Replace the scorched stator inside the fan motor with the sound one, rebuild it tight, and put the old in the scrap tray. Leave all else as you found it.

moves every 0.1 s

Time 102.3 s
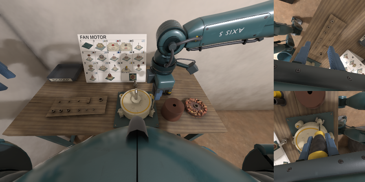C550 R519578311502600502523501403029e592508300 L402552302501600500466500594044e366530246 E500550

R501504499500439500500e505512503
R501504499500439500500e503513503
R501504499500439499500e502513504
R501504499500439500500e502512503
R501504500499439500500e502511503
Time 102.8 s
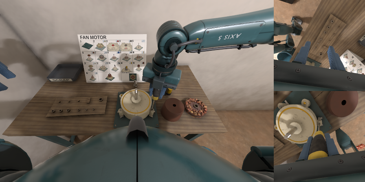C550 R519578311502600502597499475029e593513301 L402552302501600500466500594044e366530246 E500550

R501504500499439500500e500512503
R500504499500442500500e500512503
R500504499500462500500e501508502
hold
hold
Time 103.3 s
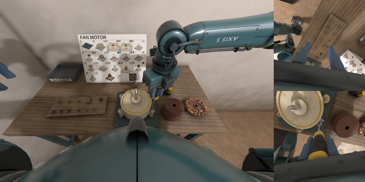C550 R519578311502600501588497548029e594517302 L402552302500600500466500594044e366530246 E500550

hold
R500500500
R501496500499503500500
R500495500499523500500
R500497499500545500500
R500500500500557500500e499490497
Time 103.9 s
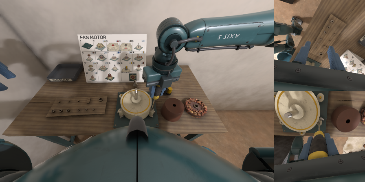C550 R519577311502600501598498518029e593515302 L402552302501600500466500594044e366530246 E500550

R500500501500560500500
R499499501500560500500
R499499500500560500500e498489497
R500500500500560501500
R500500501500560500500e498488496
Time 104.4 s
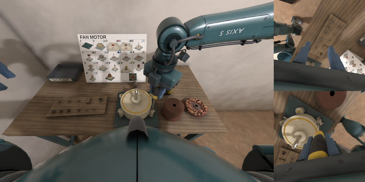C550 R519577311502600501562499422029e593510300 L402552302500600500466500594044e366530246 E500550

R500500501500560500500
R500500501500560500500
R501500500500560500500e497487496
R501500500500560500500
R500500501500560500500
